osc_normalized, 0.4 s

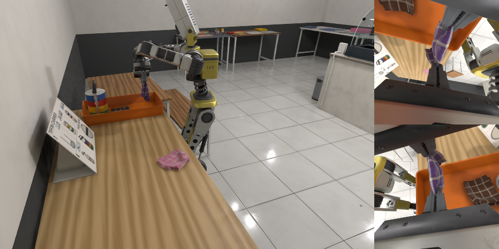R 381 -109 190, -17 72 -67, 97 23 0, 3. L 367 -36 246, -14 54 -83, -97 -24 1, 3. Base. Camera 247 1592 760, -9 -87 -48, -99 11 0

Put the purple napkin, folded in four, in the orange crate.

[-0.164, -0.059, -0.074, 0.026, -0.001, 0.000, 0.93, -0.159, -0.081, -0.043, -0.009, -0.011, -0.012, 0.92, 0.000, 0.000, 0.000]
